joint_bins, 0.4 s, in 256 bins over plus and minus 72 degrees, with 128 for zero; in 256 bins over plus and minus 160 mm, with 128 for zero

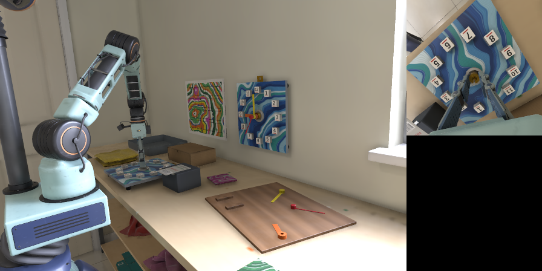R joints -23 42 34 94 -28 53 -90, 389 389 65, 0 0 -100, 37 93 0, 26. Torso joints 306. Base. Camera -68 -820 404, 54 82 -18, 83 -56 -7

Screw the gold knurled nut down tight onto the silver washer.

114 123 108 128 146 124 206 0 128 128 128 128
